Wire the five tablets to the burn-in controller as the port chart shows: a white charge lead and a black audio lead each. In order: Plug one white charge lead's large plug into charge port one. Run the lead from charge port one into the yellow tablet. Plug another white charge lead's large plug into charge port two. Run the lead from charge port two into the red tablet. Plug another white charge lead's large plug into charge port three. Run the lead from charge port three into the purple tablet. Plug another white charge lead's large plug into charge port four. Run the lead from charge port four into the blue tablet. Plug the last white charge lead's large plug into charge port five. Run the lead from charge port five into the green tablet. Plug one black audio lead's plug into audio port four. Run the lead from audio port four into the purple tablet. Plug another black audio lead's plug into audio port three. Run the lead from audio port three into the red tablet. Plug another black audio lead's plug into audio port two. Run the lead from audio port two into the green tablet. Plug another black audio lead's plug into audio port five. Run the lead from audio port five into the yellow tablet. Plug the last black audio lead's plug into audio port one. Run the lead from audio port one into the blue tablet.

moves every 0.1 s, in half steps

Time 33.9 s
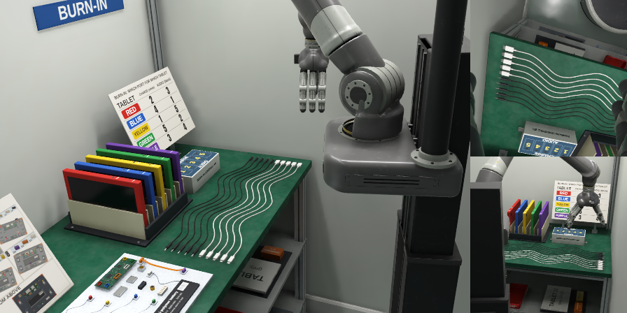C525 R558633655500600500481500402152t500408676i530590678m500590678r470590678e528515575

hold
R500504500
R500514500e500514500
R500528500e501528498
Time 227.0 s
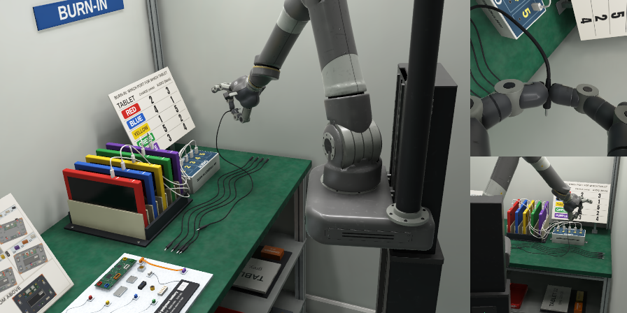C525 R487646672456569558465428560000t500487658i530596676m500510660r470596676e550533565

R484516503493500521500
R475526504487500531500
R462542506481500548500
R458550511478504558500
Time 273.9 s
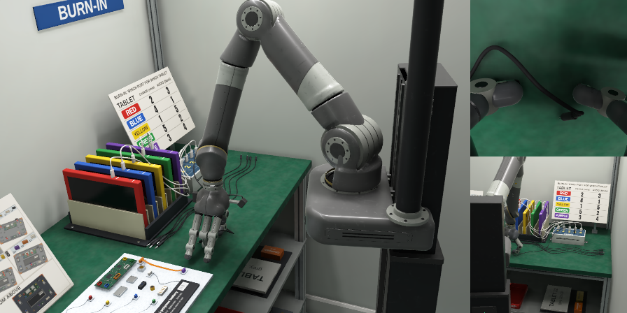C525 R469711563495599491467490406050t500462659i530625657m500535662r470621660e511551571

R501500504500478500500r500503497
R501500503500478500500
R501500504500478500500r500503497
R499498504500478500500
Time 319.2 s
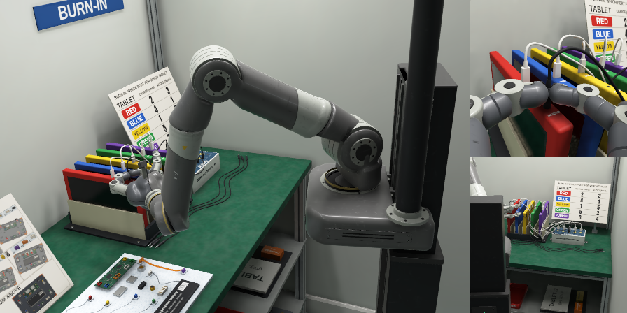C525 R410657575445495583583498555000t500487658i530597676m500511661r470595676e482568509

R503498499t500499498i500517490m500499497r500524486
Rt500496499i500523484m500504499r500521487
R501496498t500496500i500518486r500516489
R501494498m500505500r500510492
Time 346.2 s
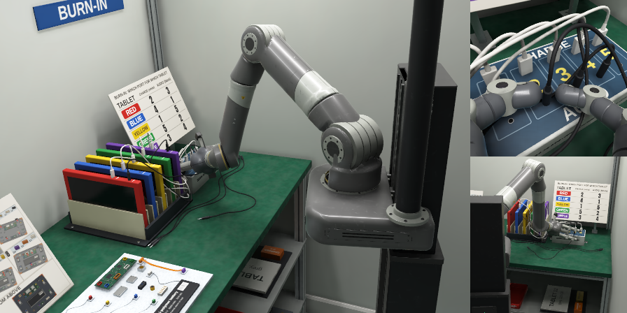C525 R447693663451542576584498555013t500481658i530624657m500517660r470625657e513571595

R501494498
R501496496
R501496498
hold
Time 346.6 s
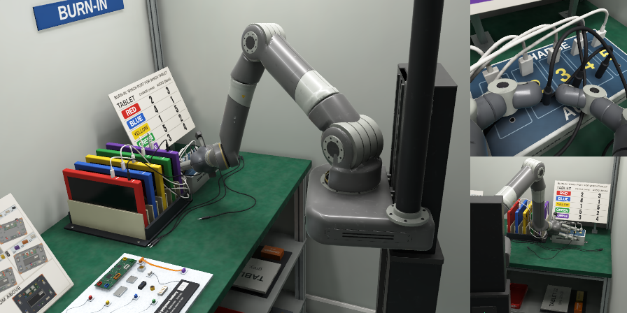C525 R447691662451542576584498555012t500481658i530625657m500517660r470625657e514570594

hold
Rm500499500
Rt500505500m500495500
hold
Rm500495500
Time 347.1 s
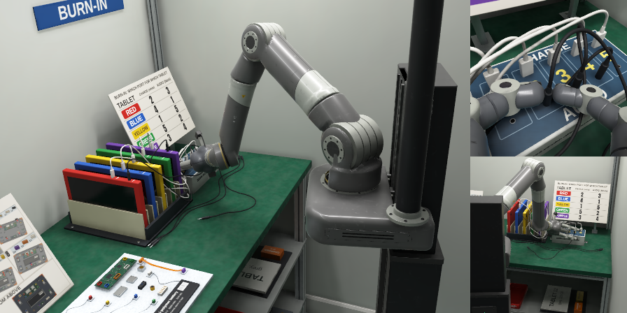C525 R447691663451542576584498555006t500484658i530625657m500514660r470625657e514570594

Rt500499500m500499500
Rt500505497i500498502m500491495r500497503
Rt500510493i500494505m500483489r500493506
Rt500514491i500491507m500478486r500493506
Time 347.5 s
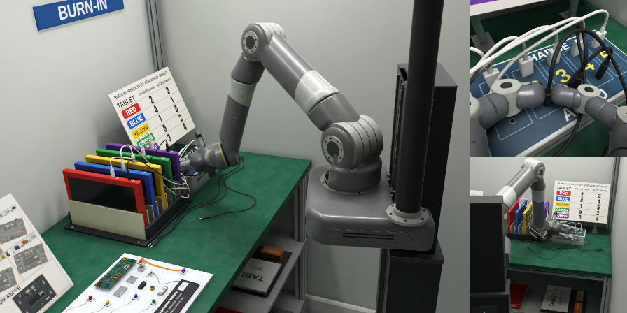C525 R447691663451542576584498555004t500485658i530623659m500512659r470623659e514570594

Ri500492507r500492506
R501500498i500492506r500492506
Ri500492506r500492506
Ri500492505r500492505
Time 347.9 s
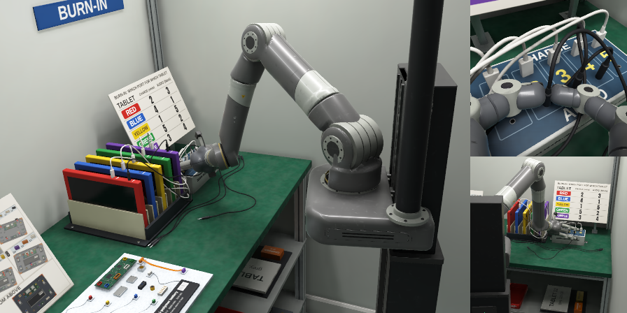C525 R447691663451542576584498555002t500485657i530611668m500511659r470612667e513570594

Ri500492505r500492505
Ri500493505r500492505
Ri500492504r500492505
R501502498i500495503r500492505
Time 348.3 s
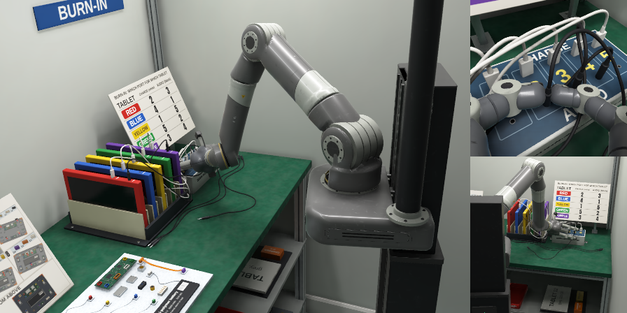C525 R447691663451542576584498555002t500485657i530602674m500511659r470603673e513570594

R501506498i500500499r500494503
R501510498t500513493i500498501
R501512498
R503514499i500495502r500497501
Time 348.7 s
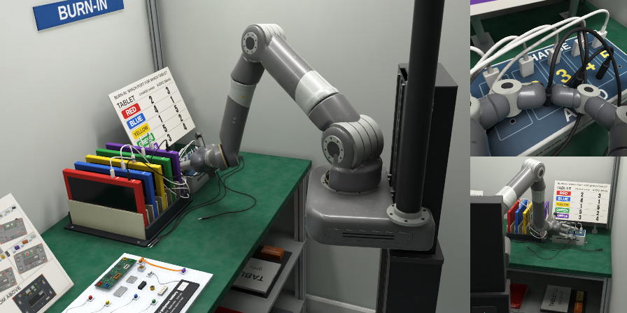C525 R446691663451542576584498555002t500486657i530600674m500511659r470598675e513571594

R503516499
R503518499498500499500
Ri500497501
hold
hold
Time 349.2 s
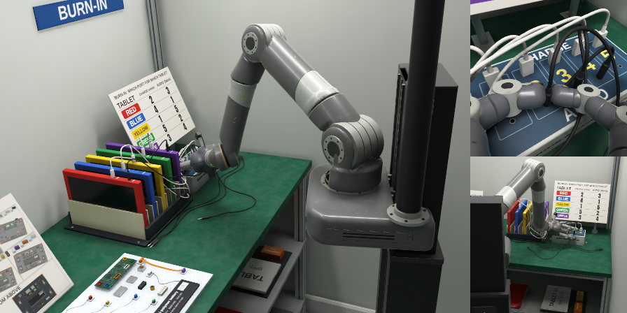C525 R446692663450542576583498555002t500486657i530595676m500511659r470595676e513571595

R503510499
R503504499
R503502499
R501498498
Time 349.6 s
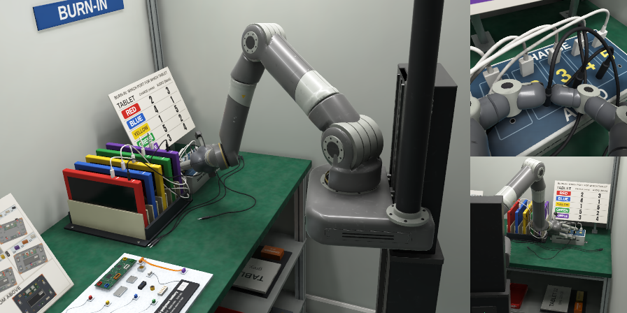C525 R447691663451542576583498555002t500486657i530595676m500511659r470595676e514570594

R501496498
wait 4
R501496498
R501494498
hold
hold
hold
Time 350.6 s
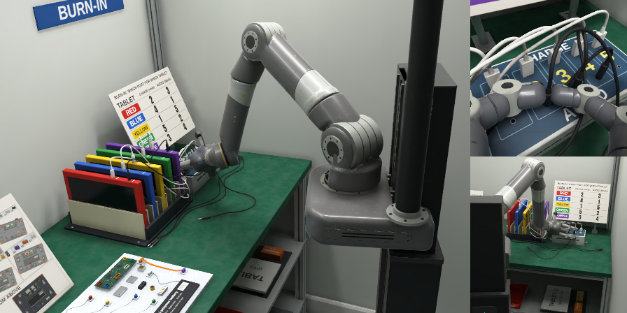C525 R447691663451542576583498555002t500486657i530595676m500511659r470595676e514570594

hold
hold
R500500500
R500506500
R503510499
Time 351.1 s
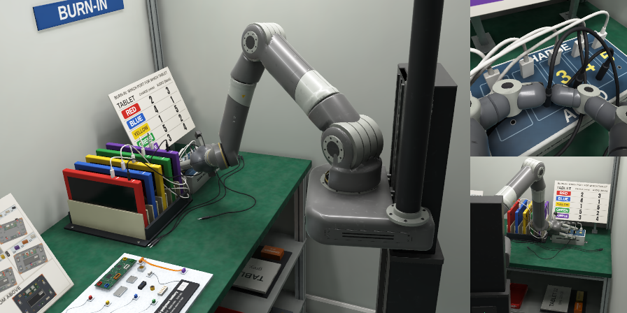C525 R446691663451542576583498555002t500486657i530595676m500511659r470595676e514570594

R503514499
R503516499
R503518499
R503512499
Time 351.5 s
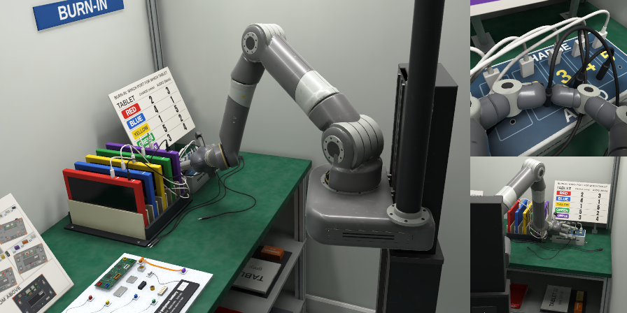C525 R446691663450542576583498555002t500486657i530595676m500511659r470595676e513571595

R503508499
R503508499
hold
hold
R503502499
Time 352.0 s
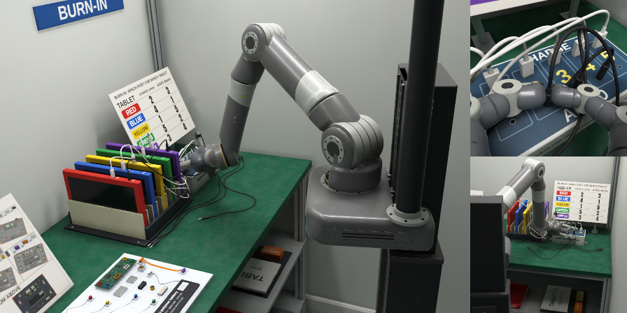C525 R446691663451542576583498555002t500486657i530595676m500511659r470595676e513571594

R503498499
R503494499
R501490498
R500488500
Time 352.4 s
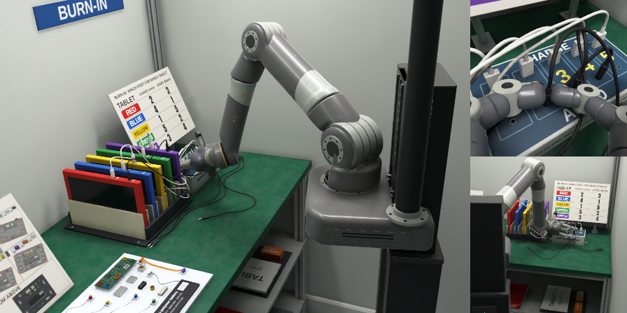C525 R446691663451543576584498555002t500486657i530595676m500511659r470595676e514570594

hold
hold
R501498498
hold
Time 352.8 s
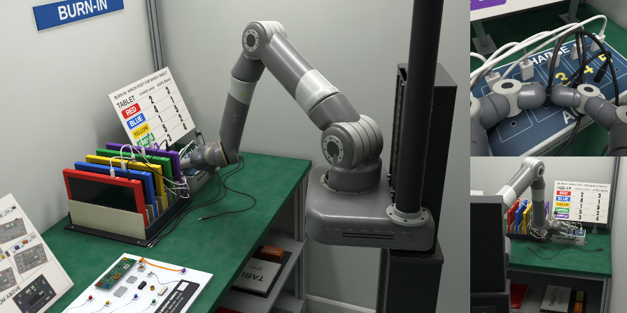C525 R446690663451542576583498555002t500486657i530595676m500511659r470595676e514569593

hold
Rt500512493i500503499m500481488r500502499
R500498500t500505496i500514493m500490494r500514493
Rt500498499i500521488m500502499r500521487
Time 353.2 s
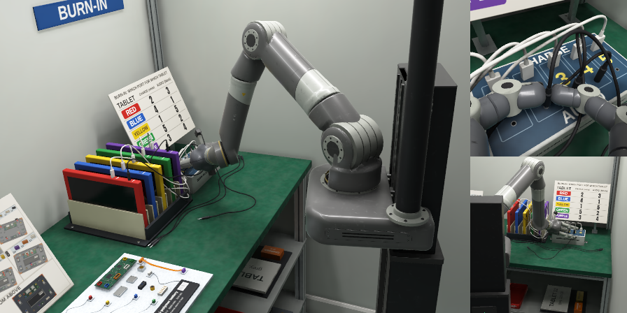C525 R446690663451542576583498555003t500485657i530602673m500511659r470602673e514569593

Rt500495501i500516490m500506501r500525483
Ri500516489m500506501r500516489
R501498498t500496501i500513490m500505501r500510492
Rt500498500m500502500r500505496
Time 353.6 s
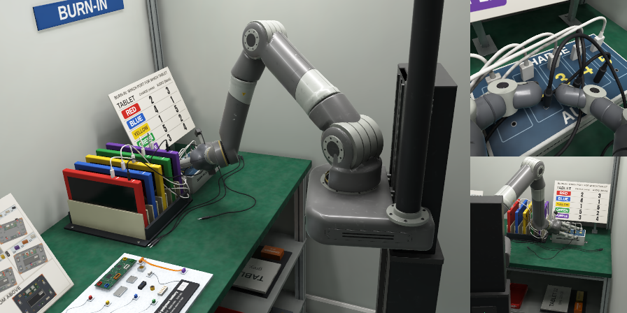C525 R447689663451542576583498555013t500481658i530622659m500518660r470623659e514568593

hold
Rm500499500
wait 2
R500502500
R503502497
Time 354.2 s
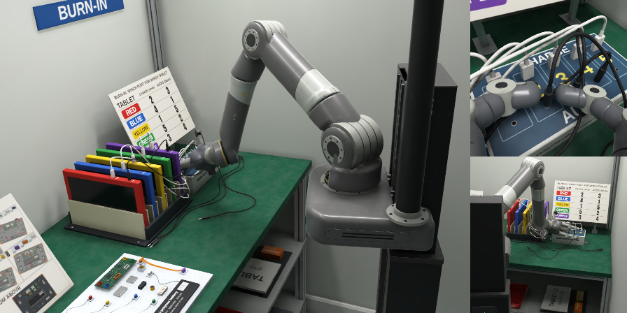C525 R447689662451542576583498555013t500480658i530625657m500517660r470625657e514569593

R508500488t500501500
R512506483
R510518484
R505524491
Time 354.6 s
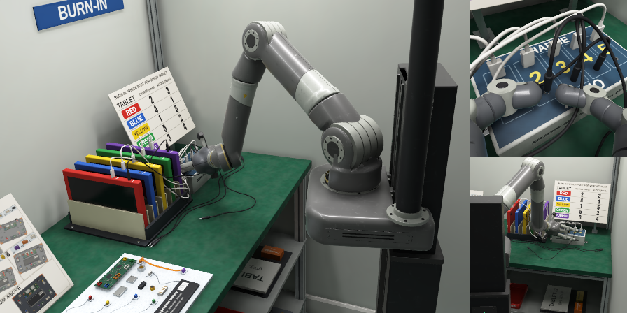C525 R449692659451543576583498555013t500481658i530625657m500517660r470625657e514569594

R501516498
R496506505
R492502512
R490500516
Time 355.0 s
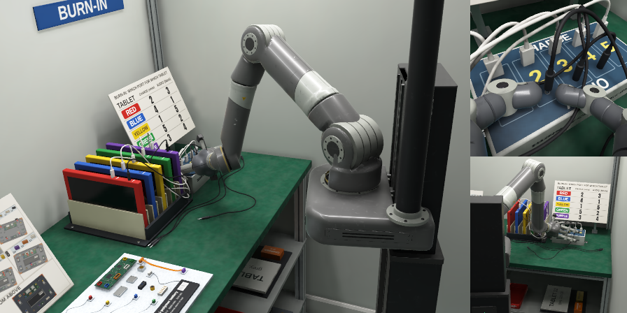C525 R448694661451542576583498555013t500481657i530625657m500517660r470625657e513571595

R490500516
R491500514
R492500512t500499501
R495496509
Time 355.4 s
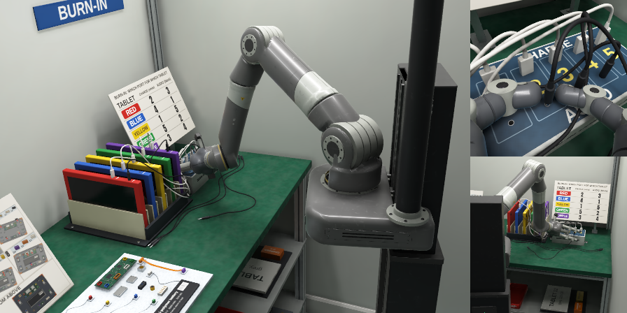C525 R446693664451542576583498555013t500481658i530625657m500517660r470625657e513572595

R499494504
R503490497
R508488490
R508490490
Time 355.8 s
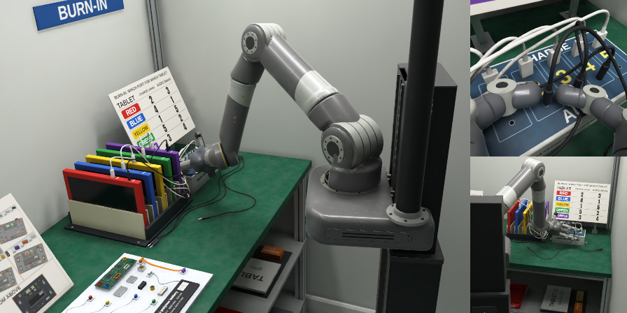C525 R447691663451542576583498555013t500480658i530625657m500517660r470625657e513571594

R504496495
hold
hold
R500496500t500505500m500495500
R500494500
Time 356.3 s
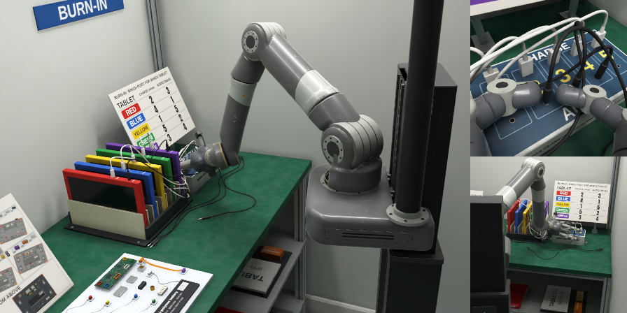C525 R447691662451542576583498555013t500481658i530625657m500517660r470625657e514570594

Rt500505500m500495500
Rt500501500m500498500
Rt500505497i500498501m500491496r500498502
Rt500510493i500495504m500483490r500494505
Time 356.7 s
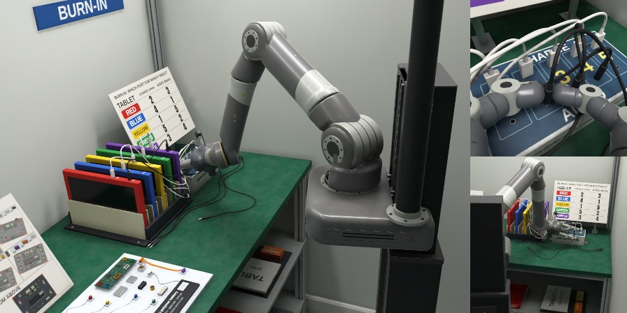C525 R447690663451542576583498555005t500484659i530624657m500513661r470625657e514569594

Rt500514491i500492507m500477485r500492507
Rt500514491i500492506r500492506
R499504497i500492506r500492506
R501510498i500492506r500492506
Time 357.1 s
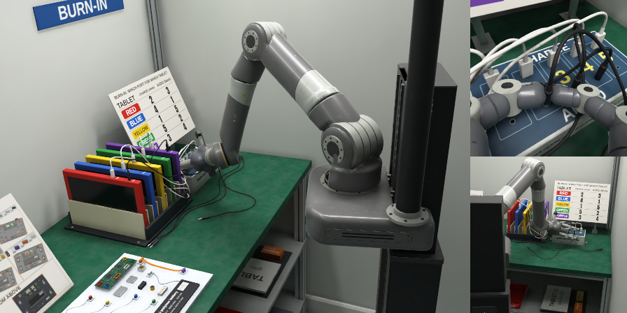C525 R447691663451542576583498555002t500486657i530615665m500511659r470615665e514570594

R501514498i500492505m500479487r500492505
R500516500i500492505r500492505
R501518498t500513493i500492505r500492505
R501520498i500492505r500492505
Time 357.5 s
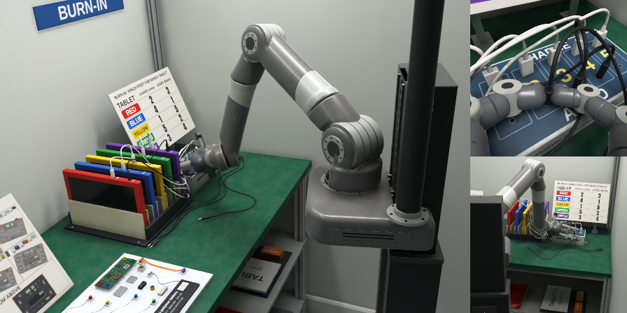C525 R446692663451542576583498555002t500486657i530606671m500511659r470606671e513571595

R501522498i500492504r500492504
hold
R503510499
R503502497i500496502r500496502
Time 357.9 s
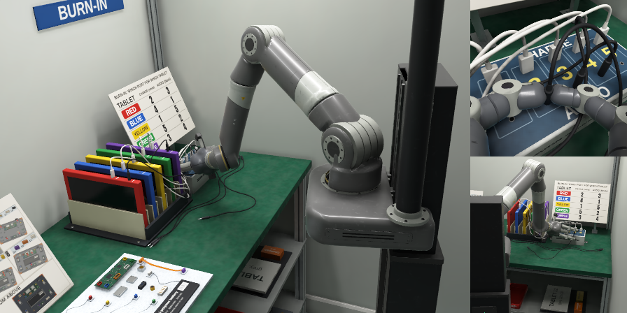C525 R446693663451542576583498555002t500486657i530598675m500511659r470598675e513572595

hold
hold
hold
R501502498
R501500498t500510494i500507496m500484490r500506497
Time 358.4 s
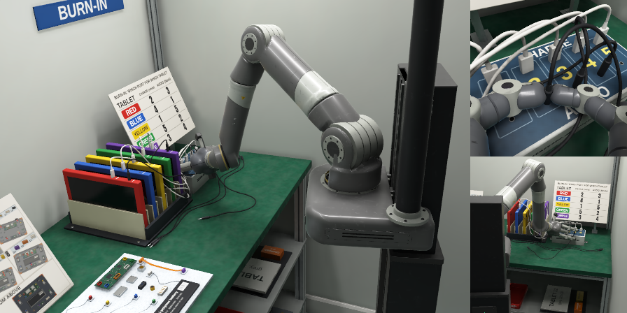C525 R447693663451542576583498555002t500486657i530595677m500511659r470595676e513572595

Rt500502498i500517491m500495497r500517491
R501498498t500496500i500528482m500504500r500522487
R503496499t500495501m500506501r500517488
R503494499t500495500i500512490m500506500r500510492
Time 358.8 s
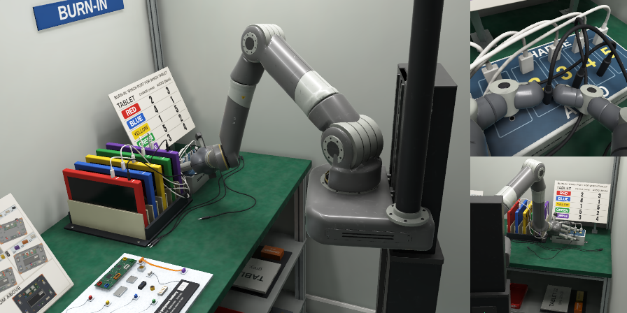C525 R447692662451542576583498555010t500482658i530621661m500515660r470616665e513571594

R504490495i500506495r500505496
R506484489t500499500m500501500r500506495
R511470481r500507495
R517460476r500505496
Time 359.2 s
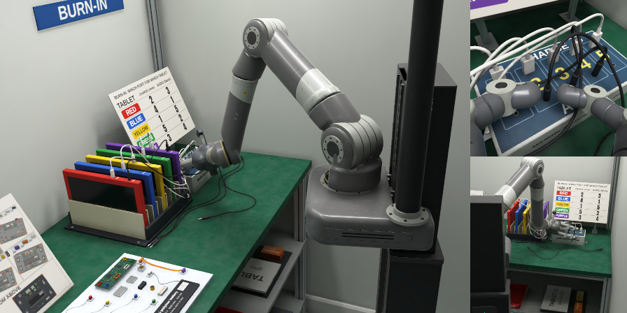C525 R449687659451542576583498555014t500480658i530624657m500518660r470620662e515567592

R518466479490506505500r500505496
R519480488480514510500r500504496
R530490492468522512500
R543494492457528513500r500503498
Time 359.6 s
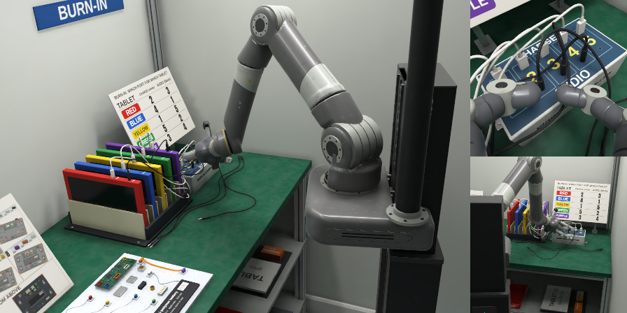C525 R455683656457553573589514543014t500480658i530624658m500517660r470621661e520558588

R556498490449532512500r500505496
R563504490445532511500
R563508490444530508500r500501499
R561510490445528506500
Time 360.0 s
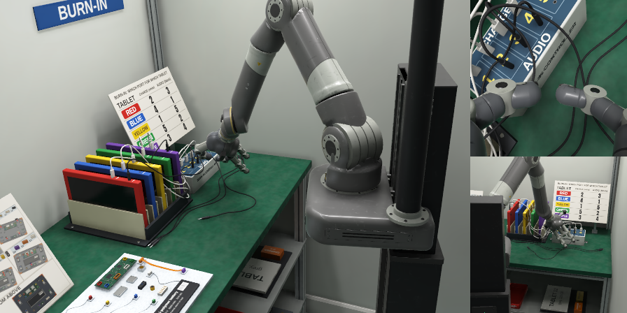C525 R469685653467576556594533510014t500480658i530624658m500517660r470624658e530549583

R551508488453524502500r500501499
R538508488461518501500
R529508489468516500500
R532510488468516500500e435502456
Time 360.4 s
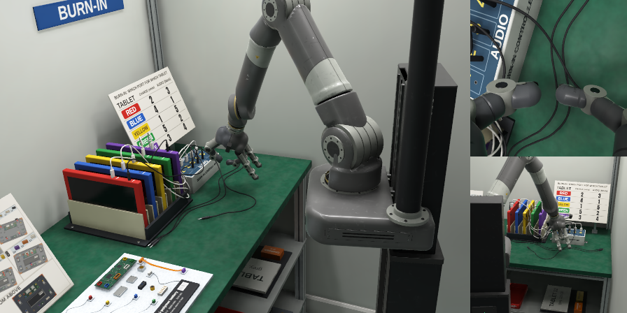C525 R477687650473589536593534486014t500480658i530624658m500517660r470623659e528545577

R529506485466518499500e432508457
R530506481465520496500e440514471
R532510475464522494500e452518485
R530512462458530492500e455524490
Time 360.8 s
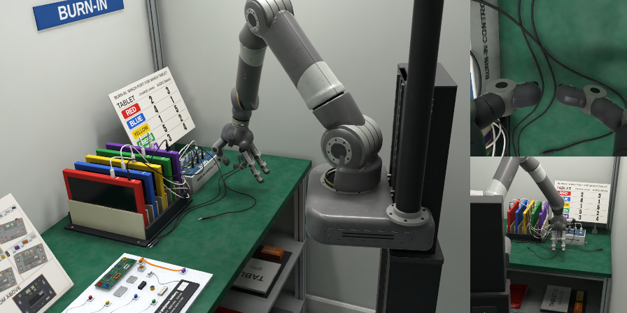C525 R483689645477596518590528466014t500480658i530624658m500517660r470623659e516547571

R525512445453538488500
R508510429457544485500
R487508415465548484500
R463502405476548483500
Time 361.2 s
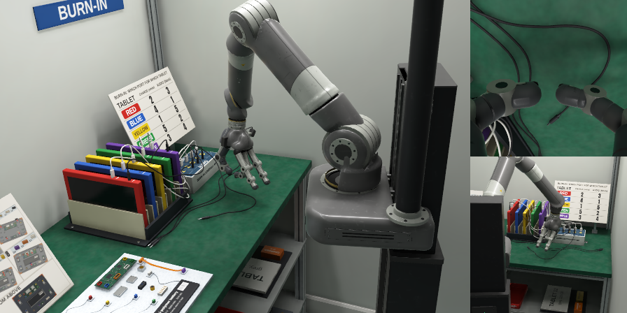C525 R484691627488599492570502429014t500480658i530624658m500517660r470623658e506552566

R445500398485546482500
R426502396495542483500
R419508399501538485500
R425516417504530489500
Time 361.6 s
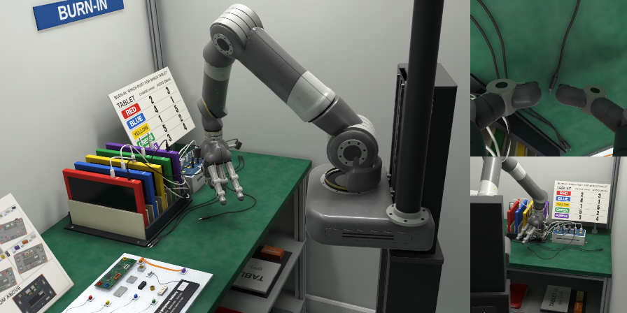C525 R468691605497600491544494410014t500480658i530624658m500517660r470623658e495553546

R439526438505524491500
R461532465506516496500
R481532483505508498500e467534467
R494520494503504499500
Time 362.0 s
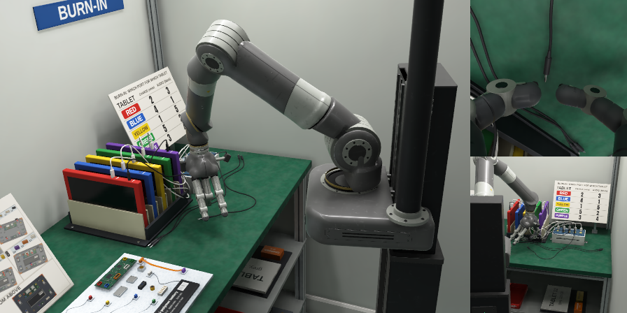C525 R461698598500600495533496406014t500480658i530624658m500517660r470623658e487560535

hold
R501500503
hold
Rt500503500m500497500
